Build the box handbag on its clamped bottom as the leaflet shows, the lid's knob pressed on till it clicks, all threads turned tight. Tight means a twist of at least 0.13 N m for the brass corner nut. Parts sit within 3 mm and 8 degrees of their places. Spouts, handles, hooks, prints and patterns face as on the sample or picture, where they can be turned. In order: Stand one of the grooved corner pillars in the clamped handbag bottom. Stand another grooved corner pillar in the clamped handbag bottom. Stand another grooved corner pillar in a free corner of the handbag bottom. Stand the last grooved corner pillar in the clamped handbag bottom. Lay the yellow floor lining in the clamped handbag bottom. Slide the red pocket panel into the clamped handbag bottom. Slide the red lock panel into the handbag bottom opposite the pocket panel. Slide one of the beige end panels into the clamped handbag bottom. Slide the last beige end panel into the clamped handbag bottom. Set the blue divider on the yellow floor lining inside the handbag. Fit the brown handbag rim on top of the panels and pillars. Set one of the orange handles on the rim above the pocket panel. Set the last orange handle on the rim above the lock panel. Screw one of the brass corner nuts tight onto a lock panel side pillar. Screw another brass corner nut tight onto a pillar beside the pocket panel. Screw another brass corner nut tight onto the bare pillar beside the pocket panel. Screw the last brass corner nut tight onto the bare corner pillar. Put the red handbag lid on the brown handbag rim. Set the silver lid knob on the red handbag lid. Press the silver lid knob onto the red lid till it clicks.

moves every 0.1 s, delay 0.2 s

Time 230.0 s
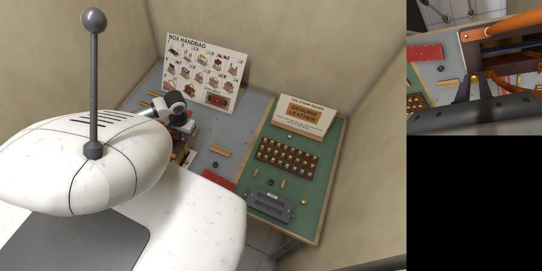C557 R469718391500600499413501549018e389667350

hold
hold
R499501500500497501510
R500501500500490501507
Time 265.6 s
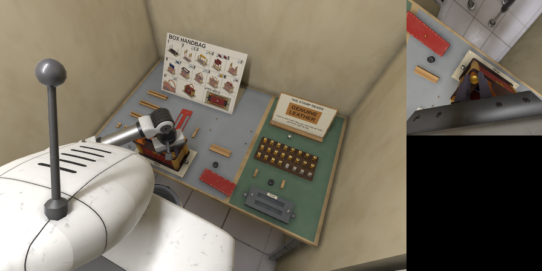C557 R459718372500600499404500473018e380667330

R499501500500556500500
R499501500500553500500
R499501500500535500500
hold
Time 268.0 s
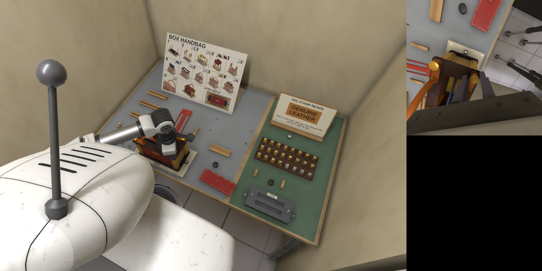C557 R459718372500600499531500405025e381659329

R500500500500445500500
R500500500500445500500e501491499
R500500500500444500500
R500500500500444500500
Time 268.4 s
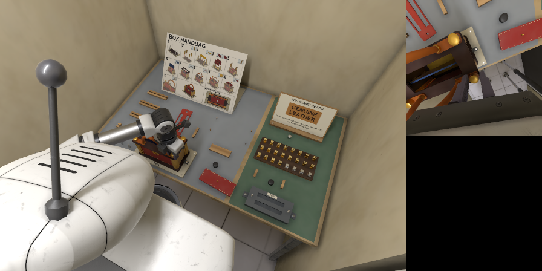C557 R459718372500600499584500446025e381655329

R500500500500444500500
R500500500500445500500
R500500500500445500500e502490499
R500500500500444500500
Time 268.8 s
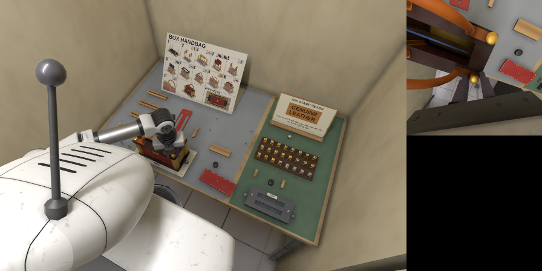C557 R459718372500600499595501531025e382649328

R500500500500444500500
R500500500500444500500
R500500500500445500500
R500500500500449500475
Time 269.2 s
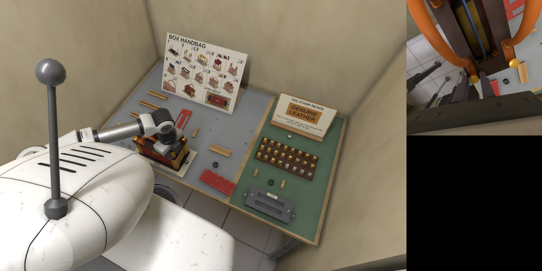C557 R459718372500600499553501585025e383646328

R500500500500470500500
R500500500500496500500e499503500
R500500500500525500500
R500500500500545500500
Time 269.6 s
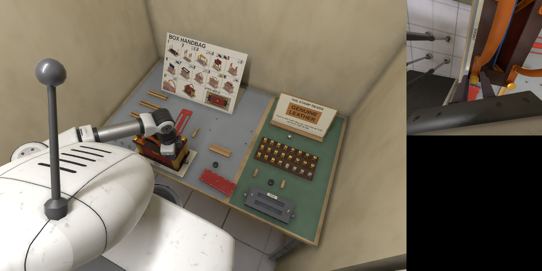C557 R459718372499600500503500600019e384641327

R500500500500555500500
R500500500500556500500
R500500500500556500500
R500500500500556500500e497515502
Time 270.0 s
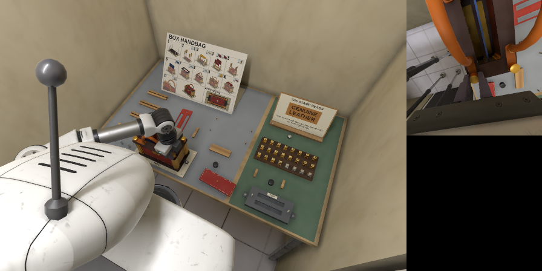C557 R459718372500600500566501575018e382646328

R500500500500556500500
R500500500500556500500
R500500500500556500500
R500500500500556500500
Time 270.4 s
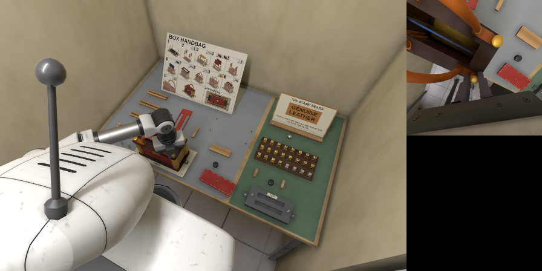C557 R459718372500600500599500516018e382650328

R500500500500556500500e497515501
R500500500500557500500
R500500500500557500500
R500500500500556500500
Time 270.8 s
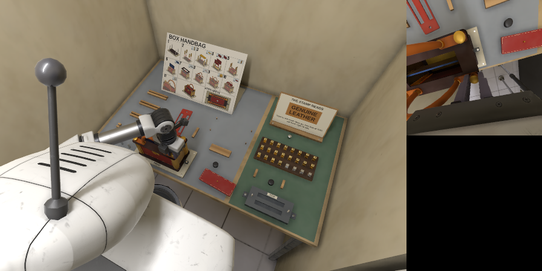C557 R459718372500600499581500441018e381655329

R500500500500556500500
R500500500500556500500
R500500500500556500500
R500500500500556500500
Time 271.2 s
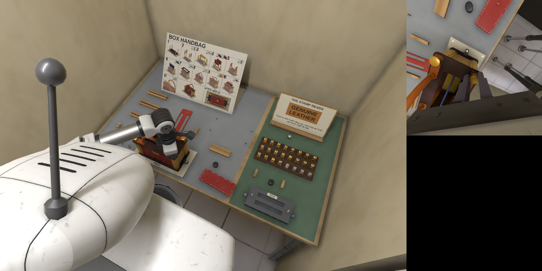C557 R459718372500600499504499400018e380660330

R500500500500556500500
R500500500500556499500e498512499
R500500500500556499500
R500500500501556500500
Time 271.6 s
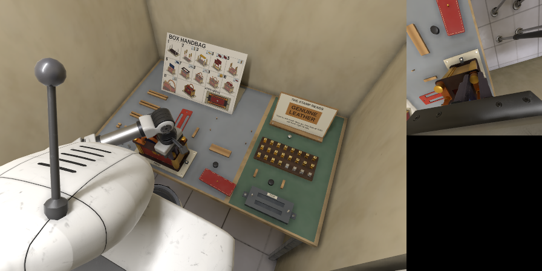C557 R459718372500600499432499427018e380664330

R500500500501556500500
R500500500500557500500
R500500499500557500500e500509501
R500499500500556500500
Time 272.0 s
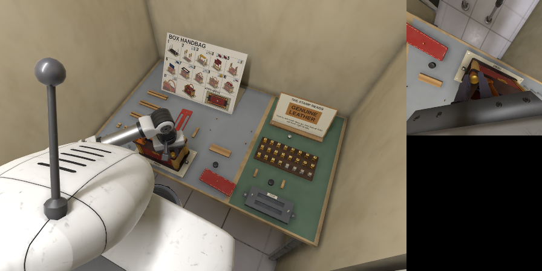C557 R459718372500600500401500487018e380666330

R500499500500556500500
R500499500500552500500
R500499500500534500500
R500499500500514500500
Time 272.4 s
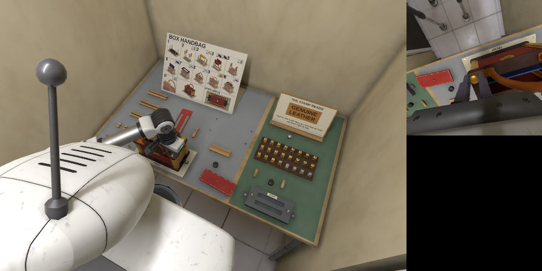C557 R459718372499600499427500568018e381670331

hold
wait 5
R500498500
hold
hold
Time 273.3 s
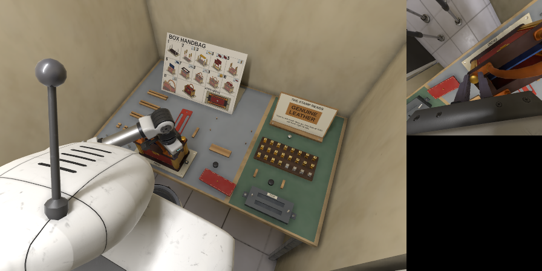C557 R459718372499600499435500576018e381670331

R500498500500496500510
R500498500500489500506
R500498500500472500500
R500498500500456500500e499497499
R500498500500446500500
R500500500500444500500
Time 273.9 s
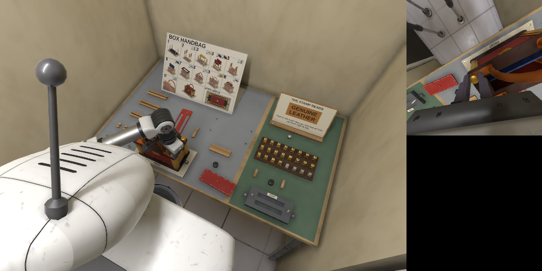C557 R459718372499600499423500563019e381669331

R500501500500444500500
R500500500500444500500
R500500500500444500500
R500500500500444499500
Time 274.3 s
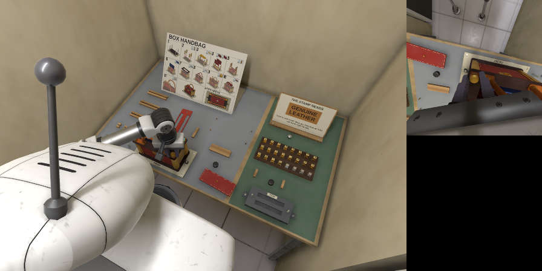C557 R459718372499600500402499482024e380666331

R500500499500444499500
R500500499500444500500
R500500500499444500500
R501500500500444500500e500495500
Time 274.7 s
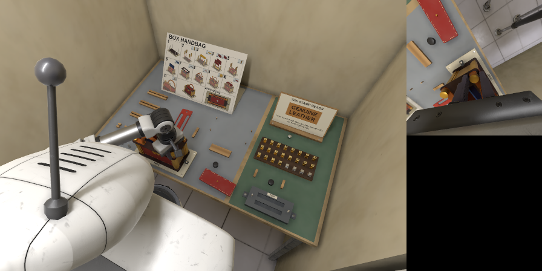C557 R459718372500600500444500417024e380662330

R500500501500444500500
R500500500500444500500
R500500500500444500500
R500500500500444500500
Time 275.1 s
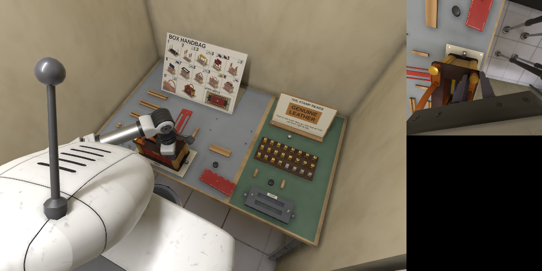C557 R460718372500600500509500400024e380660330

R500500500500444500500
R500500500500444500500
R500500500500444500500
R500500500500444500500
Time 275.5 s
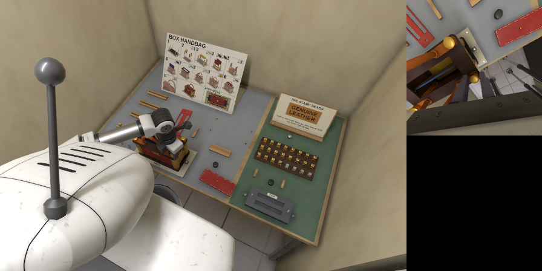C557 R459718372499600499577500437024e381656329

R500500500500443500500
R500499500500444500500
R500499500500444500500e501491498
R500500500500444500500
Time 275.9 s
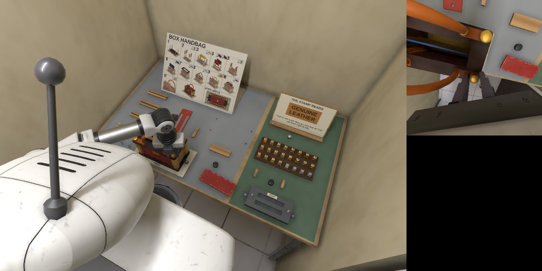C557 R459718372499600499598501521024e382649329

R500500500500444500500
R500500500500444500500
R500500500500444500500
R500500500500448500475
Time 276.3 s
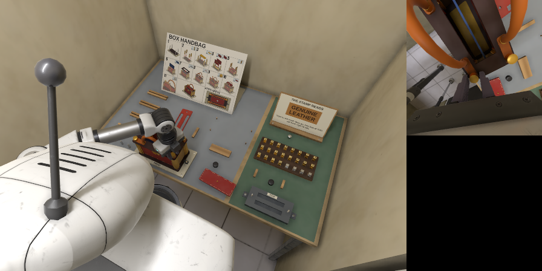C557 R459718372499600499562501578024e383645328

R500500500500469500500
R500500500500496500500
R500500500500525500500
R500500500500545500500
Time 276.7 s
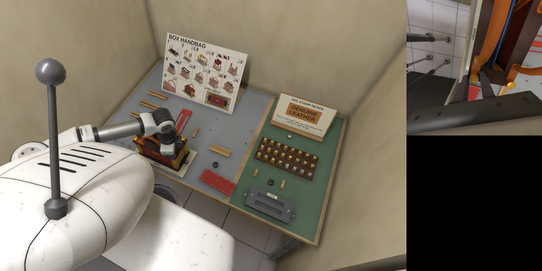C557 R459718372499600499501501600024e384640327

R500500500500555500500e494518501
R500500500500556500500
R500500500500556500500
R500500500500556500500
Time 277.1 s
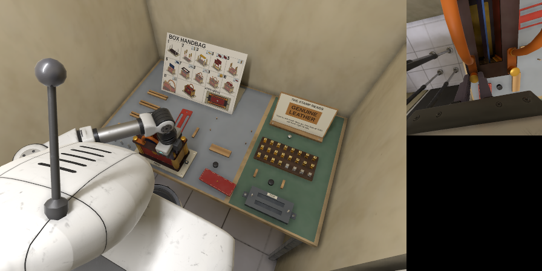C557 R459718372499600499559501581018e382646328

R500500500500556500500
R500500500500556500500
R500500501500556500500
R500500501500556500500e498514502
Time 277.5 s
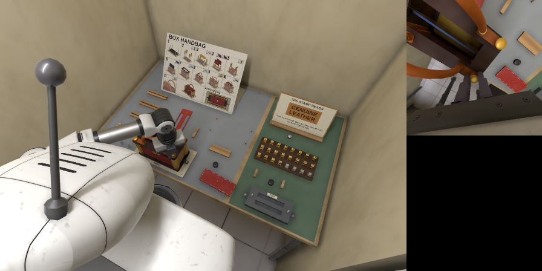C557 R459718372499600499597501525018e382649328

R500500500500556500500
R500500500500556500500
R501500500500557500500
R501500500500557500500
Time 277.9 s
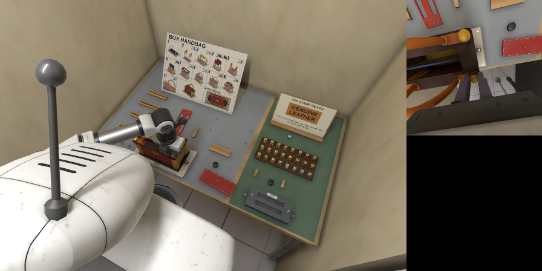C557 R459718372499600499581500441018e381656329

R501500500500556499500
R501500500500556499500e499514501
R501500500500556500500
R501500500500556500500
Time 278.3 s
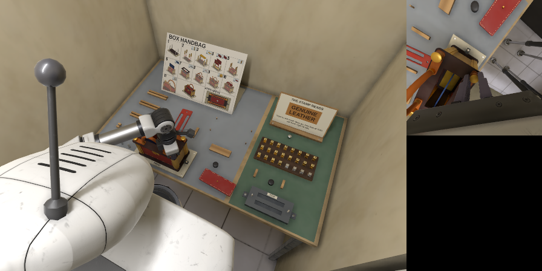C557 R459718372499600499524500403018e380659329

R501500500500556500500
R501500500500556500500
R501500500500557500500
R501500500500557500500e499512501
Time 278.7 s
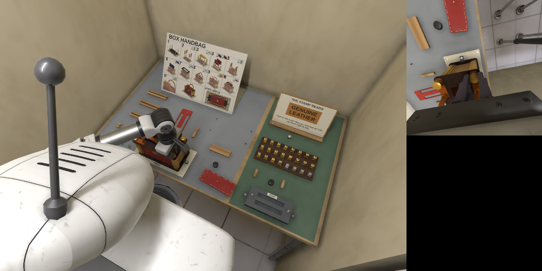C557 R459718372499600500440499420018e380664330

R500500500500556500500
R500500499500556500500
R500500499500556500500
R500500499500556500500
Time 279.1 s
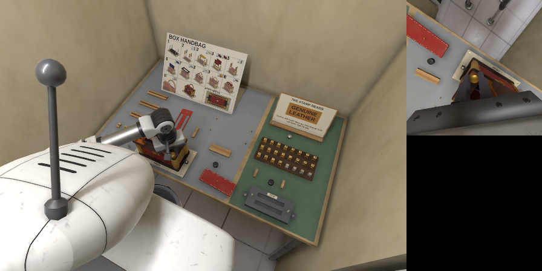C557 R459718372499600500401499487018e380668331

R500500499500556500500
R500500499500553500500
R500499500500535500500
hold
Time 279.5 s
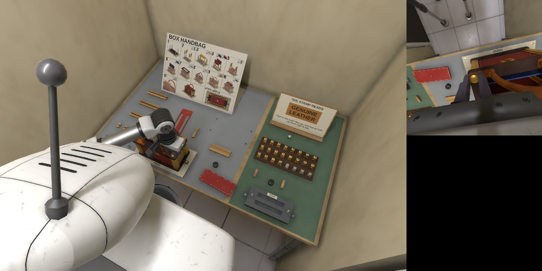C557 R460718372500600500415500553018e380670331

hold
hold
R500499500500496500510
R500499500500489500507
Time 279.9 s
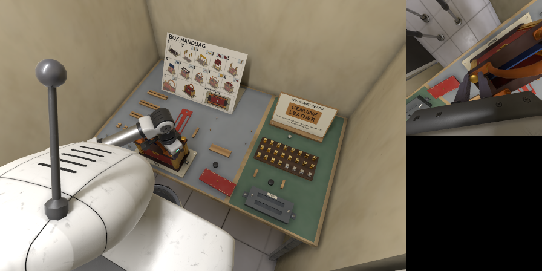C557 R460718372500600500436500577018e381671331

R500499500500472500500
R500499500500455500500
R500499500499446500500e500495500
R500500500499444500500
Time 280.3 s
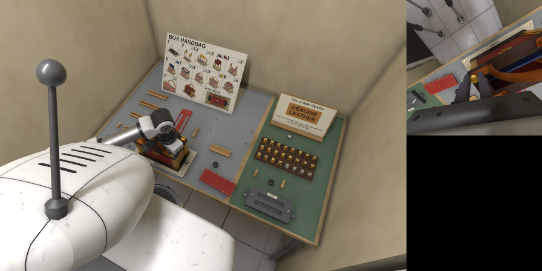C557 R460718372500600500423500564018e381670331

R500501500500444500500
R500500499500444500500
R500500499500444500500
R500500500500444500500e500493499
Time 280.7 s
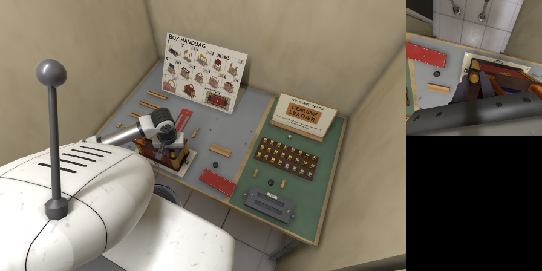C557 R460718372500600499400499492025e380667331

R500500500500444500500
R500500500500444500500
R500499500500444500500
R500500500500444500500e500492499
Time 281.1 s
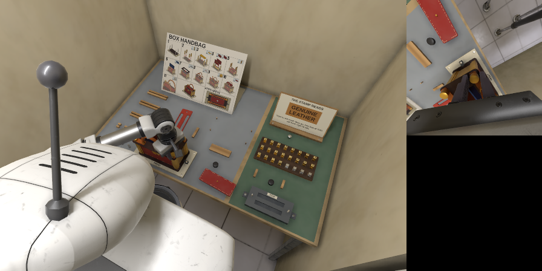C557 R459718372500600499436499423025e380664330

R500500500500444500500
R500500500500444499500
R500500500500444500500
R500500500500444500500
